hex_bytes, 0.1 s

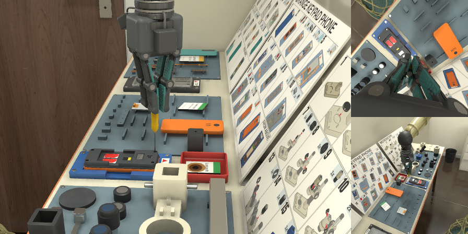R -37 281 741, -2 100 0, 89 2 46, 6. Base. Camera 404, 0 39 92, 100 0 0

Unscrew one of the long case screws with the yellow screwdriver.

8008008008017FF58BFFF800800800
